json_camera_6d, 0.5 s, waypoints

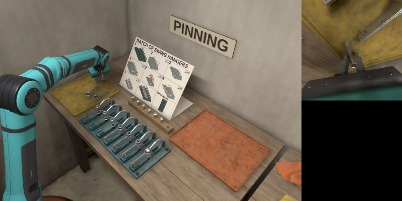R -314 -127 1457, -21 49 85, -84 36 -41, 20. Base. Camera 900, 0 -75 -66
{"arm": {"position": [-0.314, -0.127, 1.457], "rotation": [0.503, 0.796, -0.337, -0.839, 0.357, -0.410], "gripper": 0.020}, "base": [0.000, 0.000, 0.000]}

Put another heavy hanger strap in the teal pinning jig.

{"arm": {"position": [-0.314, -0.126, 1.459], "rotation": [0.503, 0.796, -0.337, -0.839, 0.357, -0.410], "gripper": 0.000}, "base": [0.000, 0.000, 0.000]}
